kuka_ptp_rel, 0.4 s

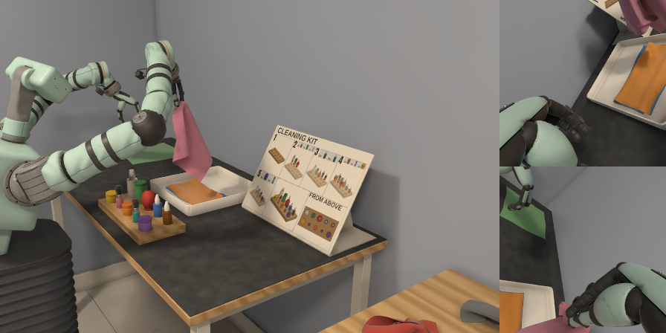R joints 125 61 -57 84 125 -96 40, 595 -97 1149, 17 0 -99, 70 70 12, 0, tips 11 36 105, 19 39 104, 3 45 108. L joints 115 81 -61 112 121 -95 70, 542 179 1043, -1 0 -100, -94 34 1, 40, tips 13 -13 104, 17 -65 105, 4 -66 105. Torso joints 109. Base. Camera -128 -1515 1461, 55 77 -32, 82 -58 0

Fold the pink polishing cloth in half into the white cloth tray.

R: PTP_REL {A1 -0.19, A2 0.34, A3 0.14, A4 0.17, A5 0.10, A6 0.07, A7 -0.17}
L: PTP_REL {A1 0.17, A2 -0.24, A3 -0.11, A4 0.09, A5 -0.06, A6 -0.16, A7 0.36}
L: GRIP(40.4)
SET_base({forward 2.8, left 108.0, turn_left -0.01})
